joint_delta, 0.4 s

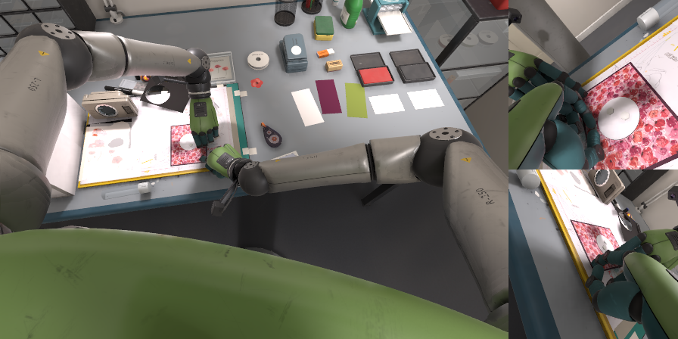R joints 61 5 -117 94 5 -43 71, 370 175 0, 17 10 -98, 46 87 17, 0, tips 32 78 94, 29 109 122, 6 40 64, -10 38 59, -22 37 55. L joints 72 30 -118 56 -53 85 38, 453 261 -2, -13 1 -99, 93 36 -11, 0, tips 17 -38 107, 19 -56 108, 6 -43 74, -10 -40 66, -22 -39 59. Camera 107 14 681, 39 9 -92, 23 -97 0

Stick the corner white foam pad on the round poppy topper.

R501498499498504500499500t500500500i500501500m500500500r500500500l501500501 L501502500506499498503500t500500499i500500500m500500500r500500500l500500500
